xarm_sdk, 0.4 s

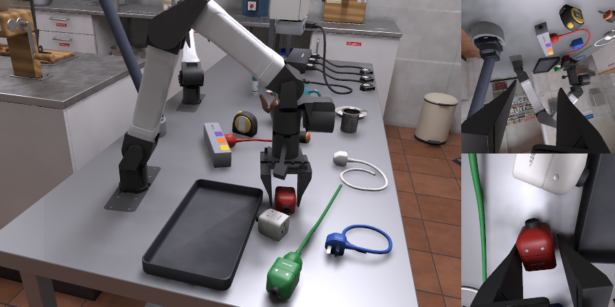R 404 -331 20, 5 -3 -100, -100 -7 -5, 54. L 115 173 246, 19 -75 -64, 94 -6 34, 62. Camera 370 -1062 488, -10 89 -45, 99 13 3
right.set_servo_cartesian([403.5, -330.5, 19.5, -177.2, -1.9, -85.8])
right.set_gripper_position(616)
left.set_servo_cartesian([114.6, 172.7, 245.5, 152.0, 43.4, 66.2])
left.set_gripper_position(708)

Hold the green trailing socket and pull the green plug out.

right.set_servo_cartesian([406.7, -339.1, 67.6, -176.4, -1.9, -87.1])
left.set_servo_cartesian([114.7, 172.8, 245.4, 152.1, 43.4, 66.4])
left.set_gripper_position(704)
